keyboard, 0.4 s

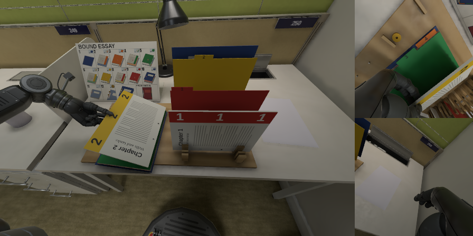R 529 114 94, 0 100 0, 22 0 98, 96, tips 15 -12 123, 21 106 124, 4 106 125, -13 107 122, -28 104 102. L -274 363 331, 98 13 -14, 12 -99 -7, 1, tips 16 -40 123, 23 -56 124, 7 -56 124, -10 -43 56, -22 -42 50. Base. Head 13 40. Camera 498, -3 76 65, 100 4 0

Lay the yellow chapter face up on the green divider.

L> a7 f21 w2 e2 j4 x1
